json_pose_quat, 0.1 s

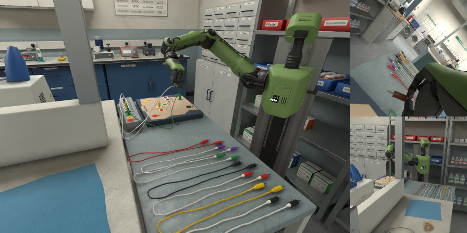R 507 -364 160, 29 10 -95, 33 92 20, 0, tips 18 37 106, 20 53 107, 6 45 63, -10 43 56. Base. Camera 1112 158 411, -67 -59 -45, -66 75 1
{"arm": {"position": [0.507, -0.364, 0.160], "rotation": [0.132, 0.179, 0.972, 0.078], "gripper": 0.000, "thumb": [0.018, 0.037, 0.106], "index": [0.020, 0.053, 0.107], "middle": [0.006, 0.045, 0.063], "ring": [-0.010, 0.043, 0.056]}, "base": [0.000, 0.000, 0.000]}

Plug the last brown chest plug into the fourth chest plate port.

{"arm": {"rotation": [0.132, 0.179, 0.972, 0.077], "thumb": [0.018, 0.042, 0.103], "index": [0.020, 0.048, 0.105], "middle": [0.006, 0.044, 0.064], "ring": [-0.010, 0.042, 0.056]}, "base": [0.000, 0.000, 0.002]}
